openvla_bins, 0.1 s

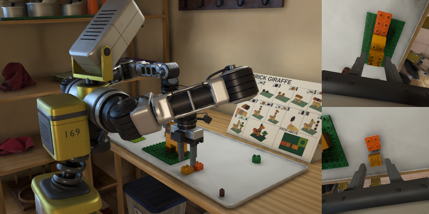R 91 182 1173, 3 96 27, 65 18 -74, 45. L 39 65 1331, 3 96 27, -81 18 -56, 42. Base. Camera 549, -3 -96 -27

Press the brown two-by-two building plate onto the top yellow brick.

128 128 128 128 128 128 105 129 119 128 128 127 128 98 128 128 128
